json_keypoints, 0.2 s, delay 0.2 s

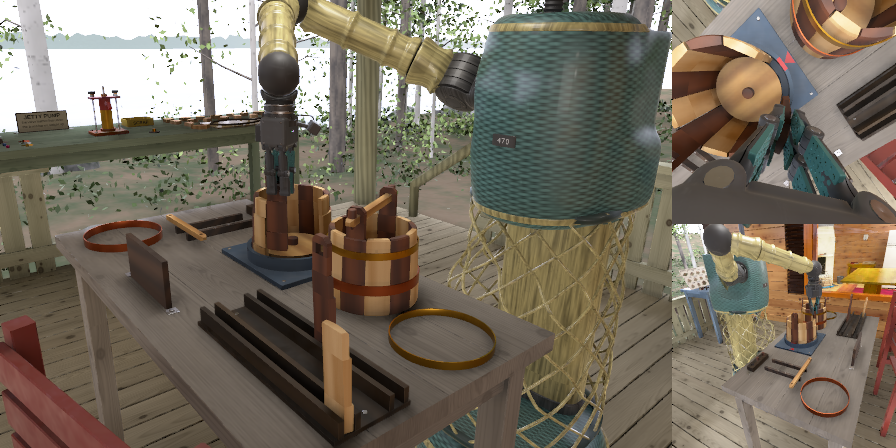R 678 -231 979, 3 1 -100, 84 54 3, 11. Base. Camera 1326 688 1271, -63 -71 -32, -75 66 1
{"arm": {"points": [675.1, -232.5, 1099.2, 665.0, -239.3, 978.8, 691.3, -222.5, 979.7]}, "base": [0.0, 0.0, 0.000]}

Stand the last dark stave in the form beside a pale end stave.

{"arm": {"points": [675.9, -236.5, 1077.7, 671.2, -238.6, 957.4, 688.6, -228.7, 958.2]}}
